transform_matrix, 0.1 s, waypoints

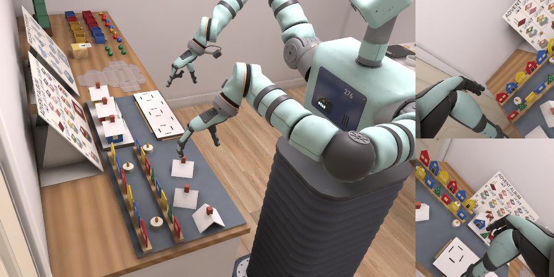R 381 -414 227, 0 1 -100, 100 -2 0, 61, tips 13 -11 103, 13 89 104, 5 37 62. L 497 -4 283, 0 0 -100, -100 0 0, 81, tips 13 10 103, 18 -89 104, 3 -90 105. Base. Camera 813 634 849, -37 -70 -60, -91 41 8
right matrix: 0.021 1.000 -0.003 0.381 1.000 -0.021 0.010 -0.414 0.010 -0.003 -1.000 0.227; gripper: 0.061; thumb: 0.013 -0.011 0.103; index: 0.013 0.089 0.104; middle: 0.005 0.037 0.062
left matrix: 0.001 -1.000 -0.002 0.497 -1.000 -0.001 0.001 -0.004 -0.001 0.002 -1.000 0.283; gripper: 0.081; thumb: 0.013 0.010 0.103; index: 0.018 -0.089 0.104; middle: 0.003 -0.090 0.105
base: 0.000 0.000 0.000

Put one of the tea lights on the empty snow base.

right matrix: 0.250 0.968 -0.029 0.397 0.965 -0.246 0.087 -0.426 0.077 -0.050 -0.996 0.204; thumb: 0.013 -0.010 0.103; index: 0.014 0.089 0.104; middle: 0.005 0.037 0.063
left matrix: 0.001 -1.000 -0.001 0.496 -1.000 -0.001 0.001 -0.004 -0.001 0.001 -1.000 0.284
